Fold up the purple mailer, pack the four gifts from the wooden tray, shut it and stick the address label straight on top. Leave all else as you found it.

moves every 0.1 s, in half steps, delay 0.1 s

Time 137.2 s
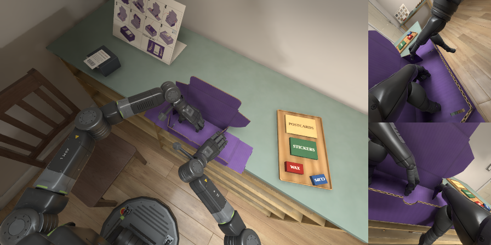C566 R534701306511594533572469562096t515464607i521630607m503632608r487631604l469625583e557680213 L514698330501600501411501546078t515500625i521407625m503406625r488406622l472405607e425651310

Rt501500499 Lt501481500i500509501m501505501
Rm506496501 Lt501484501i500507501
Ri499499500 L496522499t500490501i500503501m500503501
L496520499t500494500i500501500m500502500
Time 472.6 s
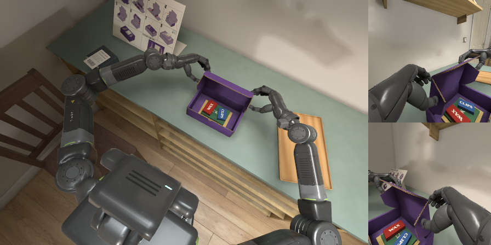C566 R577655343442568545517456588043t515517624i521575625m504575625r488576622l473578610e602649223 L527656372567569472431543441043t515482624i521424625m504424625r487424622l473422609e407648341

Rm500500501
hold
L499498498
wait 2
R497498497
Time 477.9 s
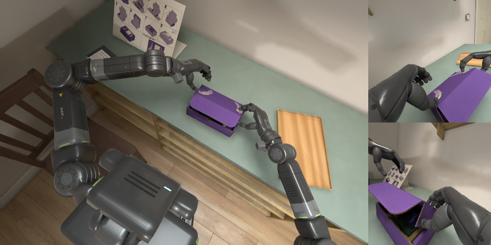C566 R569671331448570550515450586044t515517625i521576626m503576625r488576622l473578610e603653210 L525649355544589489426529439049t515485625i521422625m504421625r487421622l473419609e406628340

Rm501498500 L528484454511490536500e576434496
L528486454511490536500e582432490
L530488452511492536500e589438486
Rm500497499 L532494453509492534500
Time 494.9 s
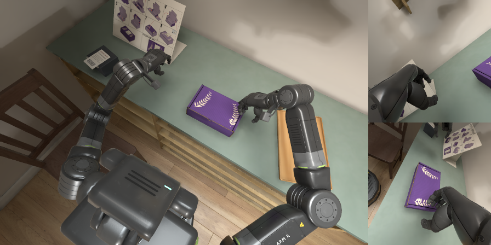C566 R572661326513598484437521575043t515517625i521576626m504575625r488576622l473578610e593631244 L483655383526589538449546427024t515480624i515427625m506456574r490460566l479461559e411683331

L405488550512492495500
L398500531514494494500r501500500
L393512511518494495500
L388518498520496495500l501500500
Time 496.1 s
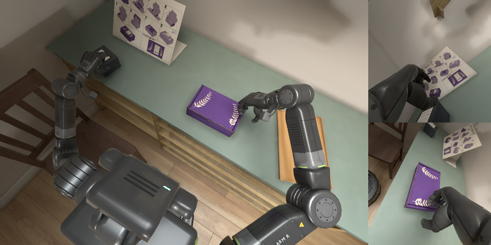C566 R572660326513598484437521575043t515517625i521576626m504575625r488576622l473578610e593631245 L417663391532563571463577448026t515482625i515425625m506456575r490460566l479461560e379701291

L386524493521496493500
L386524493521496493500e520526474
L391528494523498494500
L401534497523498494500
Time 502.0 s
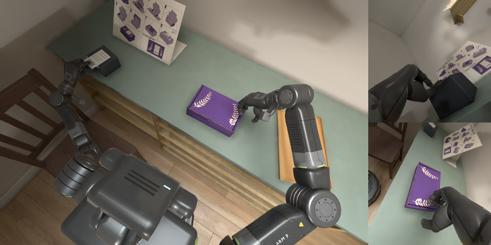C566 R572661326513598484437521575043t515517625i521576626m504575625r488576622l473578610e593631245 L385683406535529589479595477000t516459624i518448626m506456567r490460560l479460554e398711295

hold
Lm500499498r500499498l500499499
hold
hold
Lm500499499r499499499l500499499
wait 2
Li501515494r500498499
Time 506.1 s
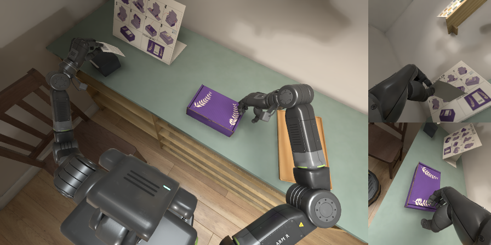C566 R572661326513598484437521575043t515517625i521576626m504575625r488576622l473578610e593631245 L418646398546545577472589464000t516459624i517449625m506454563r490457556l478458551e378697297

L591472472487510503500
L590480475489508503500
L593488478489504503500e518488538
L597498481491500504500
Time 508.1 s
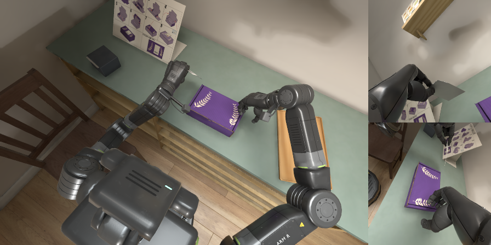C566 R572661326513598484437521575043t515517625i521576626m504575625r488576622l473578610e593631245 L510650372532560573470580448000t516459624i517449625m506454563r490457556l478458551e435699320

L574520436522482496500e555504480
L574518436521482498500e548486499
L572520437523482498500e555486495
L574518438524482496500e568494473
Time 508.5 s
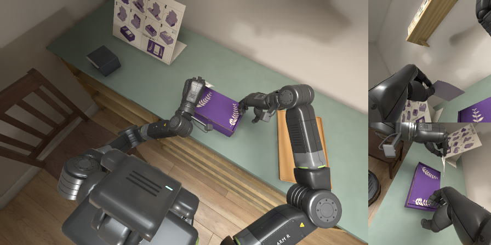C566 R572661326513598484437521575043t515517625i521576626m504575625r488576622l473578610e593631245 L526654359523548585478587457000t516459624i517449625m506454563r490457556l478458551e447701316

L571518439521482498500e571500462
L566514444519484497500e569494463
L550512456515488498500e552486484
L531508469509492498500e535478502
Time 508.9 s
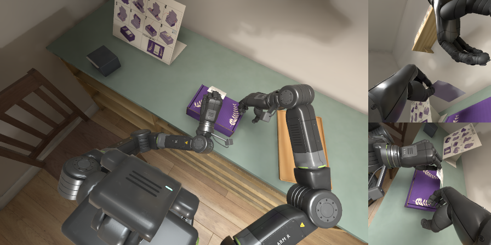C566 R572661326513598484437521575043t515517625i521576626m504575625r488576622l473578610e593631245 L540658347512534593485594468000t516459624i517449625m506454563r490457556l478458551e461700309

L512502487504496499500e516482509
hold
L498498499
hold
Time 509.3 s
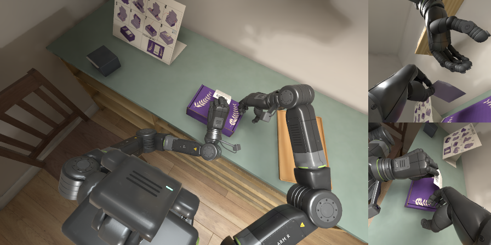C566 R572661326513598484437521575043t515517625i521576626m504575625r488576622l473578610e593631245 L545659344509529595486595472000t516459624i517449625m506454563r490457555l478458551e465697310

hold
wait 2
L496498501
L495500503
hold
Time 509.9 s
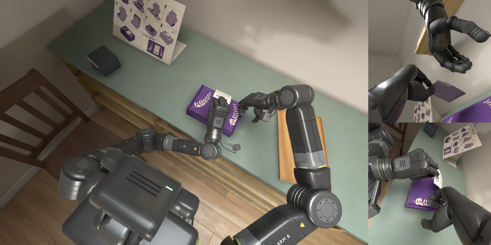C566 R572661326513598484437521575043t515517625i521576626m504575625r488576622l473578610e593631245 L545659344509529595486595472000t516459624i517449625m506454563r490457556l478458551e465697310

hold
L496496499
hold
L496498499
L496504499499502498500
L494510498497504495500
L494514500496506493500
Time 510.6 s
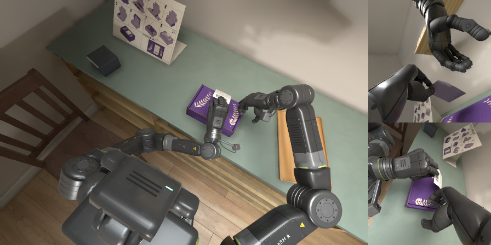C566 R572661326513598484437521575043t515517625i521576626m504575625r488576622l473578610e593631245 L544659344510530595486595472000t516459624i517449625m506454563r490457556l478458551e464697310

L494518500496506493500
L494522500497504495500
L494524498499502498500
L494522498498502499500
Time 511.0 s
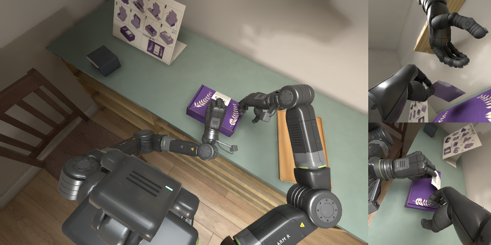C566 R572661326513598484437521575043t515517625i521576626m504575625r488576622l473578610e593631245 L544663344514532594490595470000t516459624i517449625m506454563r490457556l478458551e462700309

L495524496
L493522494496500501500
L492522492495500503500
L493520490495500505500
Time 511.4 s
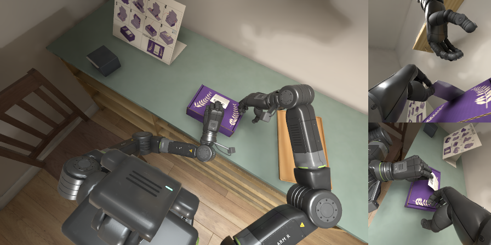C566 R572661326513598484437521575043t515517625i521576626m504575625r488576622l473578610e593631245 L543669343515533593489594468000t516459624i517449625m506454563r490457556l478458551e460702308

L493520490495500505500
L493518490493500502500
L492518492493500502500e494504498
L493516494495500503500
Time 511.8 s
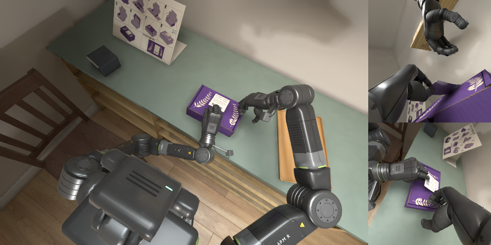C566 R572661326513598484437521575043t515517625i521576626m504575625r488576622l473578610e593631245 L542673341514537592487593465000t516459624i517449625m506454563r490457556l478458551e458704306

L495512496495500503500
L495508495
L497504497
hold
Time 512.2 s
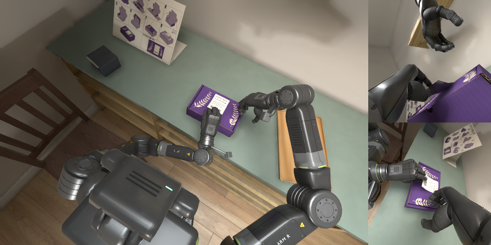C566 R572661326513598484437521575043t515517625i521576626m504575625r488576622l473578610e593631245 L541676340514541590485591461000t516459624i517449625m506454563r490457556l478458551e458705305

L498498499
hold
hold
R489502511
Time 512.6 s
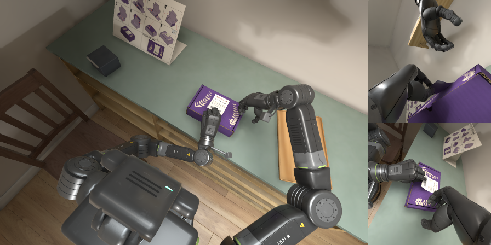C566 R572661326513598484437521575043t515517625i521576626m504575625r488576622l473578610e593631245 L541677340514541590485591461000t516459624i517449625m506454563r490457556l478458551e458705305

R475508528
R458518553
R447524570
R437530582e439502576
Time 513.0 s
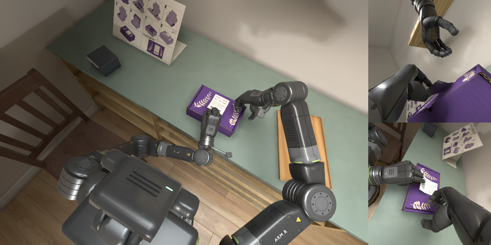C566 R568663331513598484437521575043t515517625i521576626m504575625r488576622l473578610e589632250 L541677340514541590485591461000t516459624i517449625m506454563r490457556l478458551e458705305

R437534584e431502576
R442536573
R455542556
R474542534
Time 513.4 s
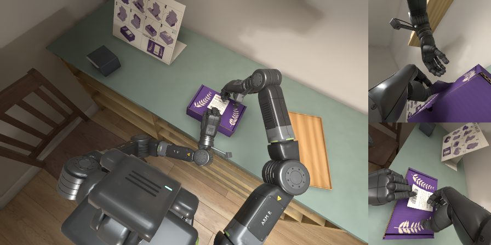C566 R556670348513598484437521575043t515517625i521576626m504575625r488576622l473578610e577632264 L541677340514541590485591461000t516459624i517449625m506454563r490457556l478458551e458705305

R487540515
R497532503
R498526499
R499518498
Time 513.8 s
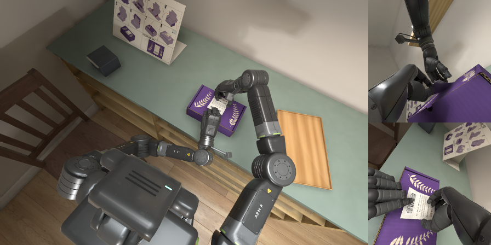C566 R553678353513598484437521575043t515517625i521576626m504575625r488576622l473578610e573637268 L541677340514541590485591461000t516459624i517449625m506454563r490457556l478458551e458705305

R499516498
R501510496
R499504496
R497494489i500503501m500502501
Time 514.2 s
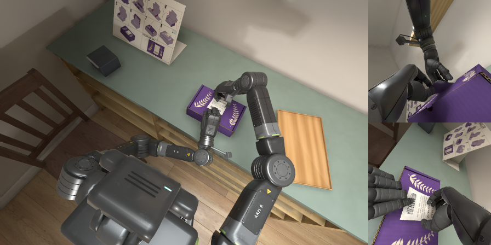C566 R552679353513598485437519575041t515517625i521573625m504574625r488576622l473578610e573638268 L541677340514541590485591461000t516459624i517449625m506454563r490457555l478458551e458705305

R493484481i500504501
R485480471
R481482465
R482492468i500499500e522492481
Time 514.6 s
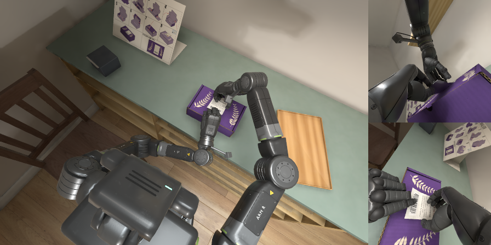C566 R551677350513598484437520575044t515517625i521577626m504576626r488576622l473578610e575637266 L541677340514541590485591461000t516459624i517449625m506454563r490457556l478458551e458705305

R486500477
R491508487
R495516495
R499518498i501499500 Lt503489496
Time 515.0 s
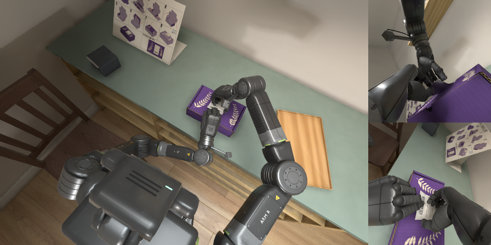C566 R548677345513598485437520575044t515517625i521576626m504576626r488576622l473578610e579636263 L541677340514541590485591461000t516459624i517449625m506454563r490457556l478458551e458705305

R501520498i500500499
R501518498 L497494497
R501516496 Li502511495
R503516497i500503501
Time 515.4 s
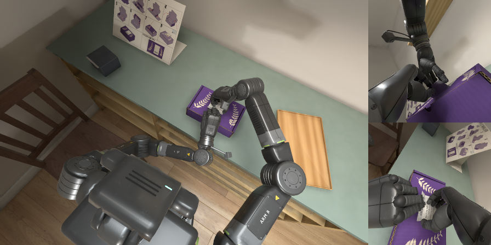C566 R548679346512598485437519575042t515517625i521573625m504575625r488576622l473578610e579638262 L541677340514541590485591461000t516461625i517450625m506454563r490457556l478458551e458705305

hold
Ri500504501
Ri500505501
Rm499502501
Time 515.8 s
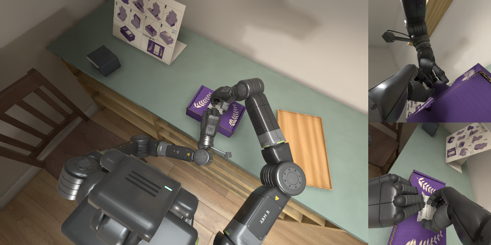C566 R548679346512598486436519575041t515517625i521573625m504575625r488576622l473578610e579638262 L541677340514541590485591461000t517462625i518450625m506454563r490457556l478458551e457705305

Ri499506501 Lt502485495
hold
Ri500507502m499503502 L498498499500500500500
R503514497
Ri500508501
Rm500503501
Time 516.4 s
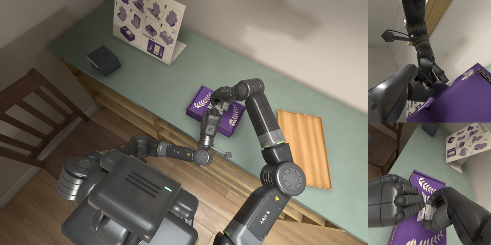C566 R548679345512598486436519575042t515517625i521574625m504575625r488576622l473578610e580638262 L541678340513541590485591461000t517461625i518450625m506454563r490457556l478458551e457705305

Lt501487495i501510496
Ri500509501 Lt501494498i501504498
Lt500501500i501500500
Li500499500
Lt500501500i500498500
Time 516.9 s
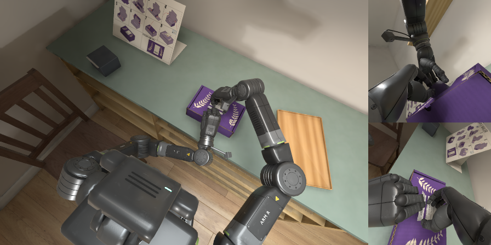C566 R548679345512598486436519575043t515517625i521574625m504576625r488576622l473578610e580638262 L541677340513541590485591461000t517463625i518449625m506454563r490457556l478458551e457705305

Ri500509501 Lt500501500i500497500
Lt500503499i500496500
Lt499509499i498489500m500502504r500502504l500501504
Ri500510500 Lt498512499i498487501m500503505l500501503
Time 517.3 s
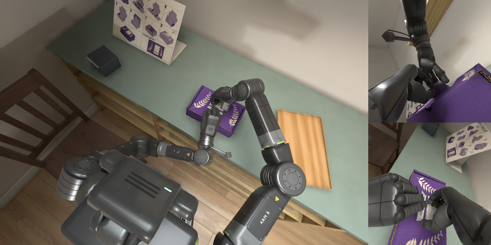C566 R548679345512598486436519575043t515517625i521575626m504576625r488576622l473578610e580638262 L541677340514541590485591461001t517466625i518446625m506455563r490457556l478459551e457705305

Lt498512499i498489501m500501505r500502507l501502506
Lm500500503r500501504l500500503
Rm500502502 Lt498506500m500500502r500500504l500500503
Ri500509501 Lm500500502r500500502
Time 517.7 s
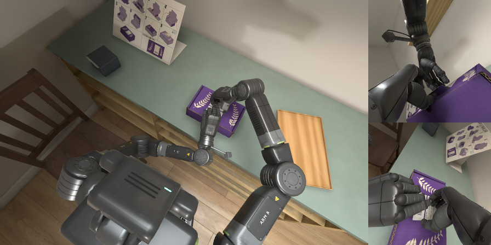C566 R548679345512598486436519575043t515517625i521576625m504576625r488576622l473578610e579638262 L541677340514541590485591461015t516475623i516433626m506457569r490459563l478460557e457705305

Lm500500502r500500502l501500502
Lm500500502r500500502
L499500498m500500502
L497498495m500500502r500501501l500501501
L494498492t499504501m500500502
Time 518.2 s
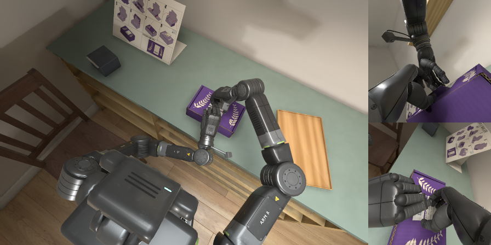C566 R548679345512598486436519575044t515517625i521576625m504576625r488576622l473578610e580638262 L541677340514541590485591461016t515476623i515433626m506457572r490459566l479460559e458705305

Ri500508501 L491498487t499503501m500500502
Rm500503501 L487498480t498502501m500499502
L485496473
Rm500504501 L482496468
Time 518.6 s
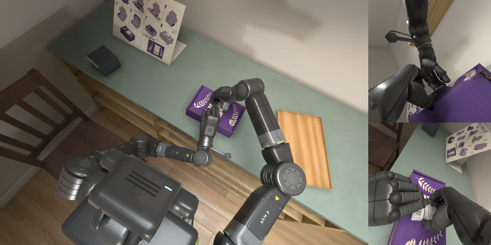C566 R548679346512598486436519575043t515517625i521576626m504575626r488576622l473578610e580638262 L540677338514541590485591461016t516476625i515433626m506457574r490460566l478461560e457705305

L485496473t499500500
Ri500506501 L486498477t501497500
Ri500506500 L486498477t501496500
Ri500505500 L488498482
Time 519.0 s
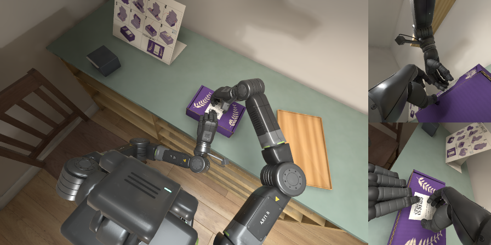C566 R548679345512598486437518575044t515517625i521577626m504576626r488576622l473578610e580638262 L537676333514541590485591461017t514476625i515433626m506456574r490460566l478461560e456707303

L491498487
Rm500503500
L497498497
Ri500505501
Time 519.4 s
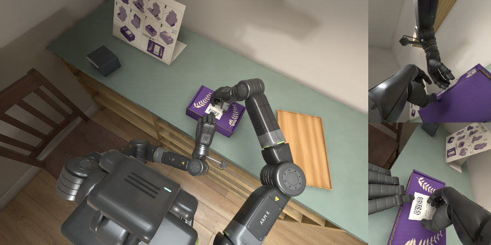C566 R548679345512598486437519575044t515517625i521577625m504576625r488576622l473578610e580638262 L536676330514541590485591461014t515474625i515433626m506456574r490460566l478461560e456708301

Ri500504501
hold
Rm499501501
hold
Ri500504501 L500498500
Rm500501501
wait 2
R501510496i500504500 L490490499e495496509
R500504494 L478476498
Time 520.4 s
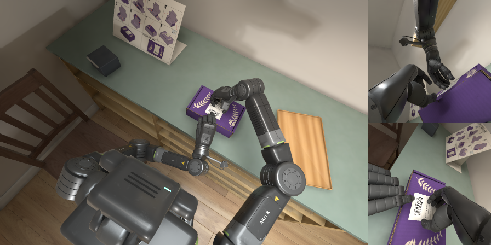C566 R548679346512598486436518575044t515517625i521576626m504576625r488576622l473578610e579638263 L536676330513541590485591461014t515474625i515433626m506456574r490460566l478461560e456708301

R496494491497502497500m500500501 L457458496
R492484485497502497500 L443446494
R486476475i500501500m500499500 L435438494
R480476469i500497500 L437438495e483492522
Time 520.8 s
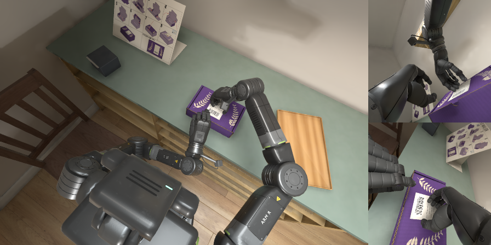C566 R547678344513598484437520575046t515517625i521580626m504577626r488576622l473578610e580637262 L527667330514541590485591461014t515474625i515433626m506456574r490460566l478461560e453708304

R477486462i500496500m500499499 L449452496
R478496461 L465466498
R481506465 L482482499
R484512475 L494492498
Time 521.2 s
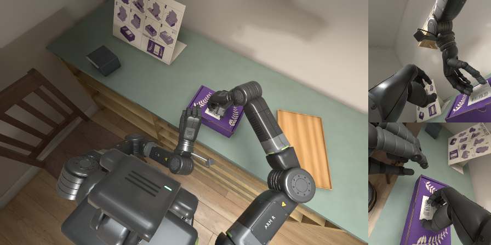C566 R543676336514598484438521575043t515517625i521576626m504576625r488576622l473578610e584636258 L518659329514541590485591461014t515474625i515433626m506456574r490460566l478461560e451706307

R491516487
R495518495
R499518498
R499516498
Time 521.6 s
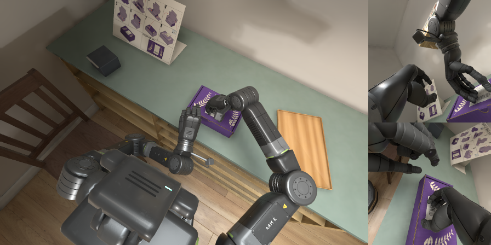C566 R542679334513598484438521575043t515517625i521576626m504576625r488576622l473578610e585638256 L518658329513541590485591461014t515474625i515433626m506456574r490460566l478461560e451706307

R499512498
R499512498
R501512498
hold
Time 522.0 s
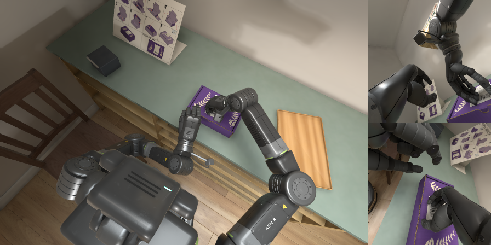C566 R541680334513598485437520576042t515517625i521574625m504575625r488576622l473578610e585639256 L518658329513541590485591461014t515474625i515433626m506456574r490460566l478461560e451706307

Ri501502500m500502500
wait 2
Ri501503501m500502501
hold
R501508496m500503501
R501504496i500504501
R501496496e497488503
R501486496
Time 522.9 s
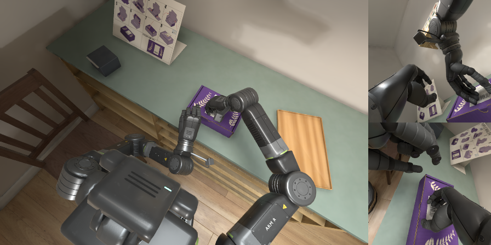C566 R542680334513598485437520575043t515517625i521575625m504576625r488576622l473578610e586639256 L518659329513541590485591461014t515474625i515433626m506456574r490460566l478461560e451706307

R510472493m500501501
R523460486i500499500m500499500
R541454474
R556450464i500498500
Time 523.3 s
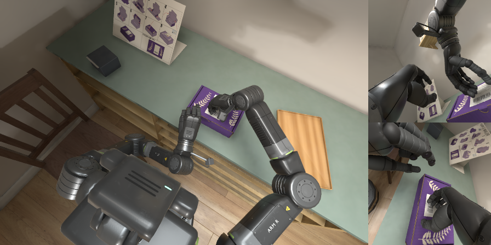C566 R545674332513598484438521575045t515517625i521577626m504577626r488576622l473578610e586636255 L518658329513541590485591461014t515474625i515433626m506456574r490460566l478461560e451706307

R568448459m500499500
R573448456
R571450455e526480453
R566452458e523480456
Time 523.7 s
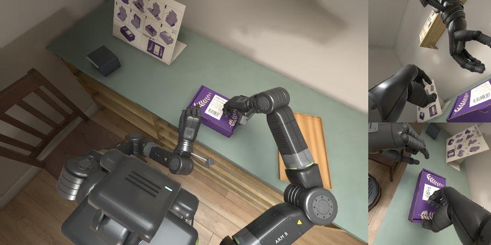C566 R559664324513598484438520575044t515517625i521576626m504576626r488576622l473578610e592633246 L518658329514541590485591461014t515474625i515433626m506456574r490460566l478461560e451706307

R553460467e516486467
R538472475e510494480
R520482487e503492488
R506492493
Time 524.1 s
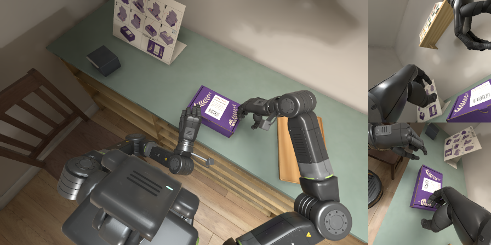C566 R569657318513598484437520575043t515517625i521576626m504576626r488576622l473578610e596630238 L518658329513541590485591461014t515474625i515433626m506456574r490460566l478461560e451706307

hold
hold
hold
hold
hold
